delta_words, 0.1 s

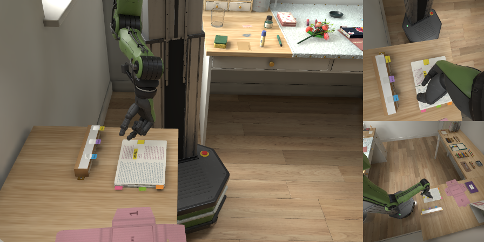R -148 734 911, -55 63 -55, 46 78 43, 12, tips 15 28 125, 15 66 125, 6 44 74, -10 40 66. Base. Camera 827, 2 60 80, 100 -3 0

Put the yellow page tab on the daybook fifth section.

R left 22 down 14 away 31 tipaway 1 cw 18 close 1t500500500i500500500m500500500r500500500 B500500500
